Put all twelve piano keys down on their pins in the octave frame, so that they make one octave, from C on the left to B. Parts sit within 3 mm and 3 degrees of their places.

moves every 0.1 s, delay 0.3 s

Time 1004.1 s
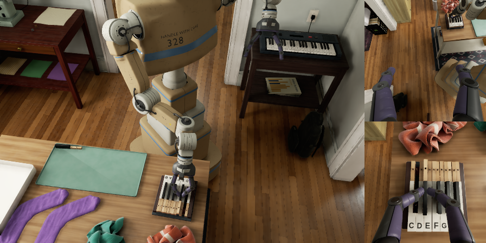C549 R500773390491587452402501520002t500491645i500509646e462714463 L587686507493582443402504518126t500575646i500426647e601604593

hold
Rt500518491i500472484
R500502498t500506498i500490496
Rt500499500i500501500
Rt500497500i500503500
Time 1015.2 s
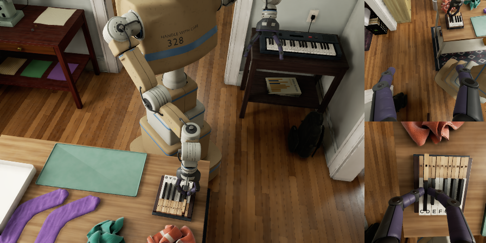C549 R506768389495599484402499520002t500491645i500510646e474700451 L587686507493582443402504518126t500575646i500426647e601604593

hold
R500503497500499501500
R500505497500499502500
R500506497500499502500
R501506498
R501506498500501500500
R501507498
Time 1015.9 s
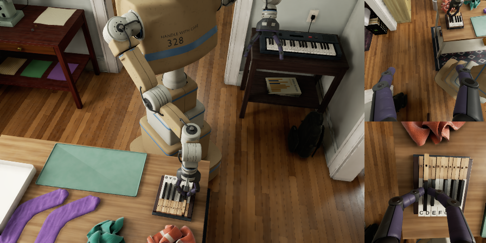C549 R505769389494598483402497519002t500491645i500510646e474699450 L587686507493582443402504518126t500575646i500426647e601604593

R500506497502501500500
R500504497504500499500
hold
hold
R500502498501500500500
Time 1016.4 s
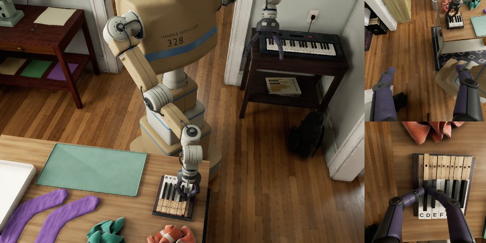C549 R506771388493599485402496519002t500491645i500510646e475697449 L587686507493582443402504518126t500575646i500426647e601604593

hold
hold
Rt500518490i500471483
R500503498t500506498i500489496
Rt500499500i500501500
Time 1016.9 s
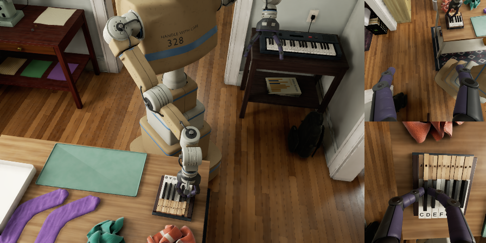C549 R506771388494599487402497519002t500491645i500510646e475696448 L587686507493582443402504518126t500575646i500426647e601604593

Rt500497500i500503500
R500501498t500496499i500505499
R500500498t500494500i500506500
R500497498i500504500
R500493498
R500486498
